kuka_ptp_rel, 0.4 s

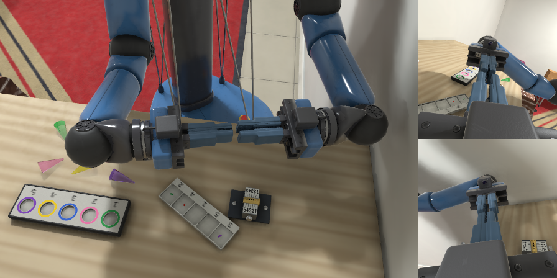R joints 30 13 97 91 -101 -63, 541 -217 156, 32 94 -5, 94 -33 -12, 2. L joints -20 36 55 95 -89 -82, 552 -184 154, -32 -94 9, -93 33 13, 9. Torso joints 576. Camera 840 -395 635, -51 25 -82, 45 89 0

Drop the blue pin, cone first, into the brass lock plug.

R: GRIP(3.1)
L: PTP_REL {A1 -0.75, A2 -0.01, A3 -0.04, A4 -0.02, A5 0.74, A6 -0.13}
L: GRIP(9.4)
